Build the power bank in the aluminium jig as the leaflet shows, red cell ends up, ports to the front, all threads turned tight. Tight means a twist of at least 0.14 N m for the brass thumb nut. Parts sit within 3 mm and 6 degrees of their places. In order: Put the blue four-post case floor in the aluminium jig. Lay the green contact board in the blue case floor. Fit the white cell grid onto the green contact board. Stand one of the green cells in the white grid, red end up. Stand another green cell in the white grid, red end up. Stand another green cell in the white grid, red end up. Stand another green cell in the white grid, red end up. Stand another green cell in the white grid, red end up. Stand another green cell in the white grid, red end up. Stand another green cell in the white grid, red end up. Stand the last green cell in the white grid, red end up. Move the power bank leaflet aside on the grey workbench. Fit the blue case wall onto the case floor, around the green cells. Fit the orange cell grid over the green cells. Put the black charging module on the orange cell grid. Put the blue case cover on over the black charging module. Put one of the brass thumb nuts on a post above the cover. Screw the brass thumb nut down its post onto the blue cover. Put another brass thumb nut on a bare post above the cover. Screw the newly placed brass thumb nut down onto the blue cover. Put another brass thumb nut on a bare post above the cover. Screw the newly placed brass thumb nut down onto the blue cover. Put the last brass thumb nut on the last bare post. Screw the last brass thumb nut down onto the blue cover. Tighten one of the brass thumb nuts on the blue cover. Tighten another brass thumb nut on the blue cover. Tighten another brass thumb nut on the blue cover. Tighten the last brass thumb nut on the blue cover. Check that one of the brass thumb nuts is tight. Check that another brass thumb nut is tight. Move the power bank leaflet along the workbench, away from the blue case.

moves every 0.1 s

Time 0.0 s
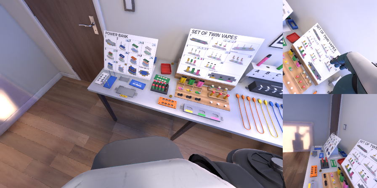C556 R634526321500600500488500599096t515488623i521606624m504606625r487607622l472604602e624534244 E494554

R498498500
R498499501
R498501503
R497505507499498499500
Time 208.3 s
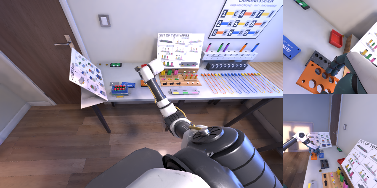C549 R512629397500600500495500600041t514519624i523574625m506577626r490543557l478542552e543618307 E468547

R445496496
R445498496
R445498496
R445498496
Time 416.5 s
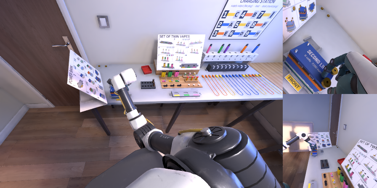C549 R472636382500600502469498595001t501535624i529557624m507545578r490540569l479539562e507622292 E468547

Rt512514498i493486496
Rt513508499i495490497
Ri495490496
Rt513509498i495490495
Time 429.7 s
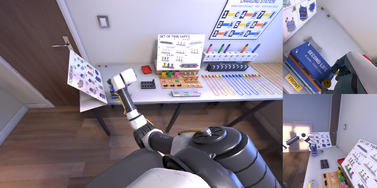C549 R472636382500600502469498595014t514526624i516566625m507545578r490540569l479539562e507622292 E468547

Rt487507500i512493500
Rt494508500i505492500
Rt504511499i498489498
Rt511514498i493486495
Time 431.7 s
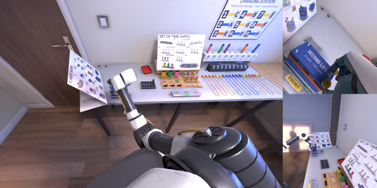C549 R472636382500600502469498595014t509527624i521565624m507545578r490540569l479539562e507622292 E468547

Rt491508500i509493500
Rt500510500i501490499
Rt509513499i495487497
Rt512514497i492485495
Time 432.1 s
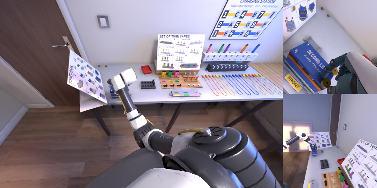C549 R472636382500600502469498595000t502536625i528556624m507545578r490540569l479539562e507622292 E468547

Rt513509499i494490496
hold
Rt513508498i495490495
Rt513510497
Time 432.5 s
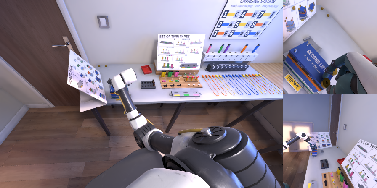C549 R472636382500600502469498595001t504536625i525557625m507545578r490540569l479539562e507622292 E468547

Rt514511496i495489495
Rt514512496i496488495
Rt514513495i496488495
hold
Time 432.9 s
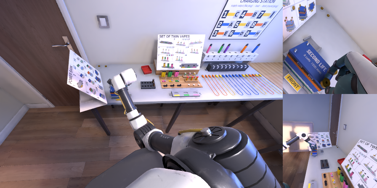C549 R472636382500600502469498595004t507534624i520559625m507545578r490540569l479539562e507622292 E468547

hold
Rt507497500i498503500
Rt507494500i498507500
Rt505494500
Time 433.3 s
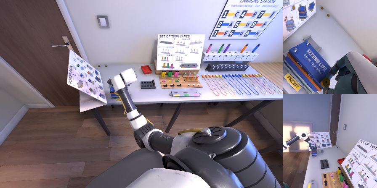C549 R472636382500600502469499595008t511531624i516561624m507545578r490540569l479539562e506622292 E468547

Rt499498500i503504500
Rt490501500i509499500
Rt486505500i513495500
Rt487507500i511493500
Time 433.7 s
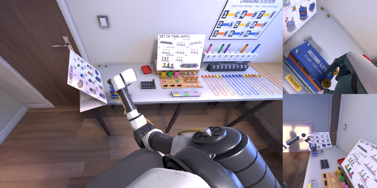C549 R472636382500600502469499595012t506528624i524564625m507545578r490540569l479539562e507622292 E468547

Rt496509500i504492499
Rt506512499i497488497
Rt512515498i493486496
Rt513509499i494490497
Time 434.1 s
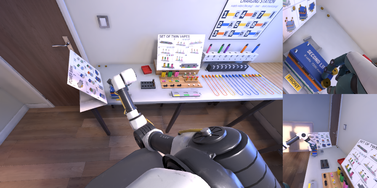C549 R472636382500600502469499595000t503536624i528556624m507545578r490540569l479539562e507622292 E468547

hold
Rt512509498i495490496
Rt513510497i495490495
Ri494490495
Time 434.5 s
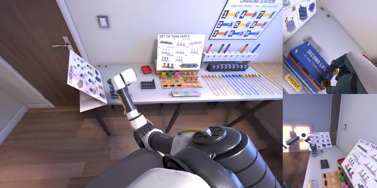C549 R472636382500600502469498595001t505535624i525557625m507545578r490540569l479539562e507622292 E468547

Rt514512496
Rt514513495i496489495
Rt513515495i497488495
Rt512516495i498487495
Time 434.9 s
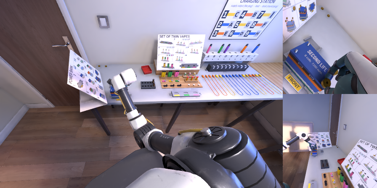C549 R472636382500600502469499595006t509532624i519560625m507545578r490540569l479539562e507622292 E468547

Rt507499500i497502500
Rt506497500i498505500
Rt506495500i499506500
Rt500497500i501504500
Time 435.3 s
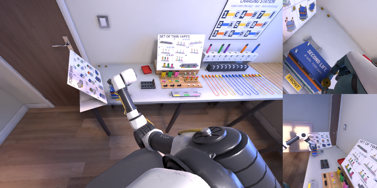C549 R472636382500600502469499595012t515528624i515564624m507545578r490540569l479539562e507622292 E468547

Rt493500500i507501500
Rt487504500i512496500
Rt486507500i513493500
Rt492508500i507492500
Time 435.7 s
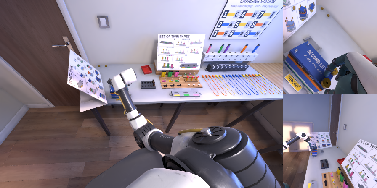C549 R472636382500600502469499595009t503530625i527563625m507545578r490540569l479539562e507622292 E468547

Rt502511499i499490498
Rt510514498i493487496
Rt512514498i493486495
Rt513508499i495490496
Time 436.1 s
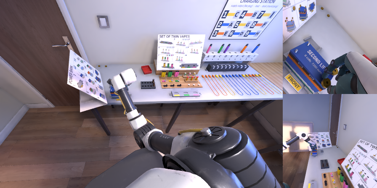C549 R472636382500600502469499595000t503537624i527556624m507545578r490540569l479539562e507622292 E468547

Ri495490496
Rt514509498
Rt514510497i494490495
Rt514511496
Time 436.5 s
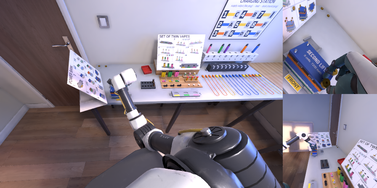C549 R472636383500600502469498595001t505536624i524558625m507545578r490540569l479539562e507622292 E468547

Rt513512495i495489494
Rt513512496i496488495
Rt513512496
Rt513513496i500489496
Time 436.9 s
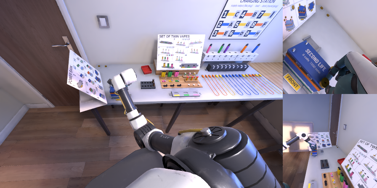C549 R472636383501600502469498595000t509536623i516557623m507545578r490540569l479539562e507622292 E468547

Rt507507498i501494498
Rt506497500i500503500
Rt506490501i499510501
hold
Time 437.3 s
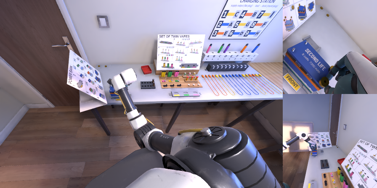C549 R472636383500600502469498595006t511532623i516561624m507545578r490540569l479539562e506622292 E468547

Rt505494501
Rt500498500
hold
Rt500501500
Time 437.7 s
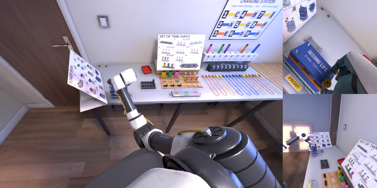C549 R472636382500600502469498595015t516526624i515566624m507545578r490540569l479539562e507622292 E468547

Rt500501500m500499498r500500499
Ri500500501r500500498l500500498
Rm500499498
Rt500499501i500501501m500499498r500500498
Rt500499500l500500499
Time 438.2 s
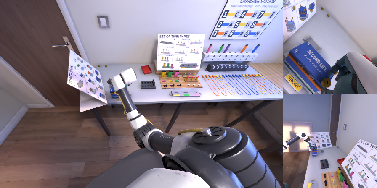C549 R472636382500600502469498595014t515527624i515567625m507544576r490540567l479539560e507622292 E468547

R500492499t500496500i500503500
R500478499t500497500
R499463499
R499452498
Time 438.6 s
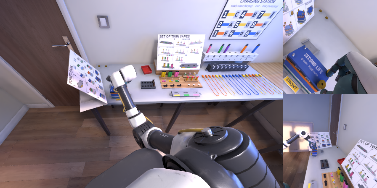C549 R472629382500600502469498595018t515524624i515570625m507544575r490540566l479539560e505620295 E468547

R499447498
R500445499
R500444499
R500445499
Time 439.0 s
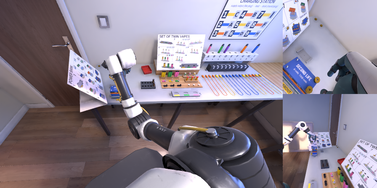C549 R472607382500600502469498595019t515523625i515570626m507544575r490540566l479539560e499611303 E468547

R502445500500501500500
R508446503500502500500
R518453510500504500500
R529465517500507500500
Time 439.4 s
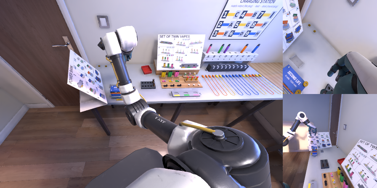C549 R475587385500600502472498596019t515523625i515570626m507544575r490540566l479539560e497600314 E468547

R539478522500510500500
R544488524500511500500
R546495522499512500500
R549497518500512500500
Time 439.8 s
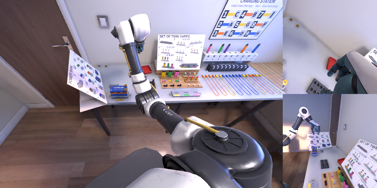C549 R493581394500600501487499599019t515523625i515570626m507544575r490540566l479539560e509595323 E468547

R550498512500512500500
R552498506500512500500
R552498501500512500500
R552498498500511500500
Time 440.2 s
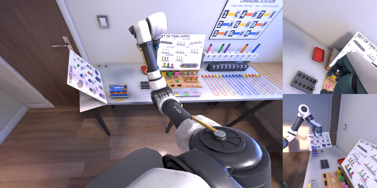C549 R511581398500600500502500600019t515523625i515570626m507544575r490540566l479539560e528595327 E468547

R548499497500510500500
R540498497500509500500
R526498497500506500500
R512498498
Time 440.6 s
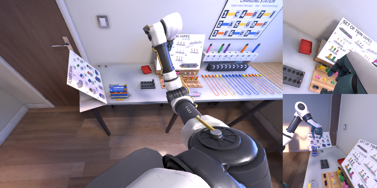C549 R530581398500600500517500599019t515523625i515570626m507544575r490540566l479539560e544595327 E468547

hold
hold
hold
hold
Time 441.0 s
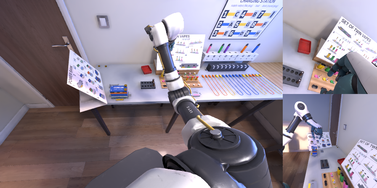C549 R531581398500600500517500599019t515523625i515570626m507544575r490540566l479539560e546595327 E468547

B501500501
B505499506
B511499513
B517498520
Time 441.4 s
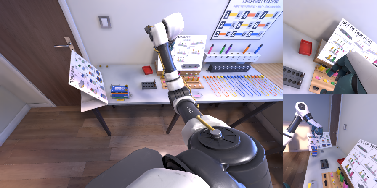C549 R531581398500600501517499599019t515523625i515570626m507544575r490540566l479539560e545595329 E468547

B523498527
B529498534
B534498540
B538497545
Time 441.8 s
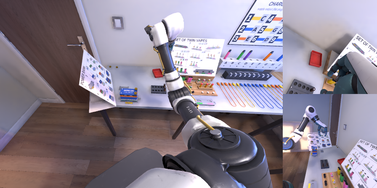C549 R531581398500600500517500599019t515523625i515570626m507544575r490540566l479539560e545595328 E468547

B542497550
B546497554
B549497557
B550497559
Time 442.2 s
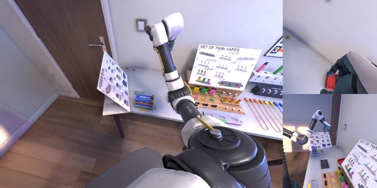C549 R531581398500600500517500599019t515523625i515570626m507544575r490540566l479539560e545595328 E468547

B550497560
B551497560
B550497558
B550497558
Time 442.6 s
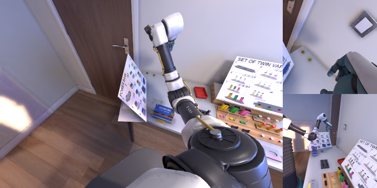C549 R531581398500600500517500599019t515523625i515570626m507544575r490540566l479539560e545595327 E468547

B547497556
B544497553
B539497547
B536497542
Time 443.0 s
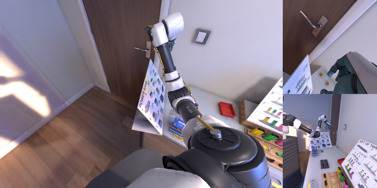C549 R531581397500600500517500599019t515523625i515570626m507544575r490540566l479539560e546595326 E468547

B531498537
B526498530
B520498523
B514498517
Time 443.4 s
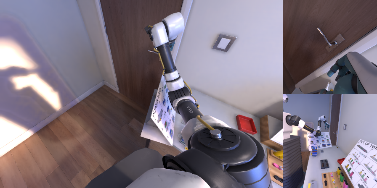C549 R531581397500600500517500599019t515523625i515570626m507544575r490540566l479539560e546595327 E468547

B507499510
hold
hold
hold
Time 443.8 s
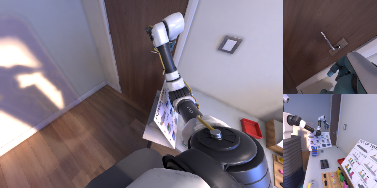C549 R532581397500600500517500599019t515523625i515570626m507544575r490540566l479539560e546595327 E468547

hold
hold
E493500
E471500
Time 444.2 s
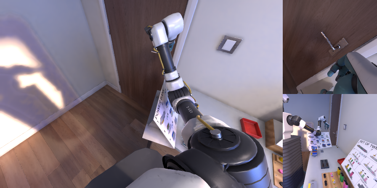C549 R531581398500600500517500599019t515523625i515570626m507544575r490540566l479539560e545595327 E468547

E439500
E407500
R500498498 E389500
E390500
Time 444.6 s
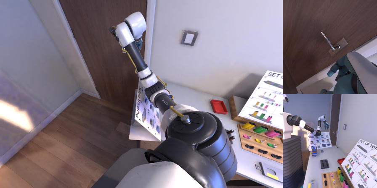C548 R477581399500600500485500599019t515523625i515570626m507544575r490540566l479539560e513595337 E449547

E410500
E444500
hold
hold
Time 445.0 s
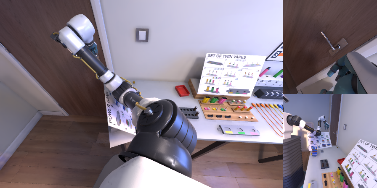C548 R427582385500600500455500590019t515523625i515570626m507544575r490540566l479539560e480596336 E432547

hold
hold
hold
hold
R511498511500504500500
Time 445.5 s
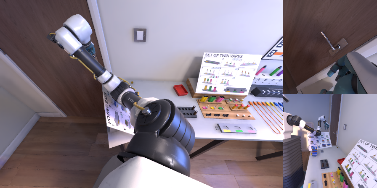C548 R425582384500600500455500589019t515523625i515570626m507544575r490540566l479539560e479596336 E431547

R522498525500508500500
R532498537500511500500
R535498541500513500500
R536497543500513500500
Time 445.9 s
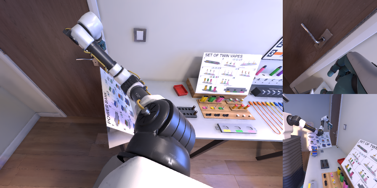C548 R438582400500600500470500595019t515523625i515570626m507544575r490540566l479539560e491591344 E431547

R536497543501513500500
R536498542501513500500
R536501542501514500500
R536509541500514500500
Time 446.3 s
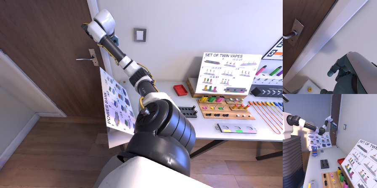C548 R451582416500600500486500599019t515523625i515570626m507544575r490540566l479539560e501584349 E431547

R533518538500512500500
R527531532501510500500
R521541525501508500500
R513550514501505500500
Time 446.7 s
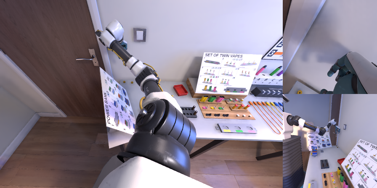C548 R462594430500600499501501600019t515523625i515570626m507544575r490540566l479539560e509583350 E431547

R507554506
R503556501
R501556499
R500556498
